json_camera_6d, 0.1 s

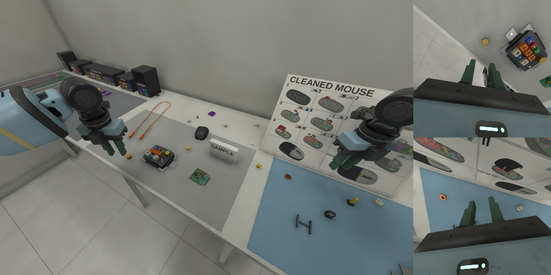R 415 86 456, -2 73 68, 100 2 1, 30. L -304 48 500, 0 74 68, 100 0 0, 30. Base. Head 0 43. Camera 456, 0 -73 -68
{"right": {"position": [0.415, 0.086, 0.456], "rotation": [0.003, -0.684, 0.730, 1.000, 0.015, 0.009], "gripper": 0.030}, "left": {"position": [-0.304, 0.048, 0.500], "rotation": [-0.006, -0.676, 0.737, 1.000, -0.005, 0.004], "gripper": 0.030}, "base": [0.000, 0.000, 0.000], "head": [-0.001, 0.751]}

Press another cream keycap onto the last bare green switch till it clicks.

{"right": {"position": [0.415, 0.087, 0.455], "rotation": [0.003, -0.684, 0.729, 1.000, 0.015, 0.010], "gripper": 0.030}, "left": {"position": [-0.304, 0.048, 0.499], "rotation": [-0.006, -0.676, 0.737, 1.000, -0.005, 0.004], "gripper": 0.030}, "base": [-0.017, -0.032, -0.014], "head": [-0.001, 0.750]}
